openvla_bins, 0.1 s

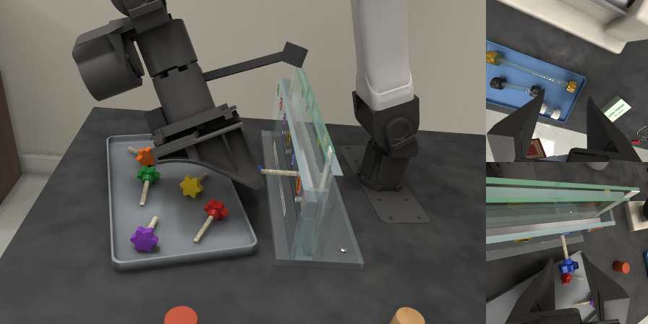R 15 16 519, 35 93 15, 4 14 -99, 50. L -51 252 60, -3 85 53, 18 53 -83, 75. Camera 357, 9 -84 -53

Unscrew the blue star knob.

126 126 126 161 126 133 143 128 128 128 128 128 128 255
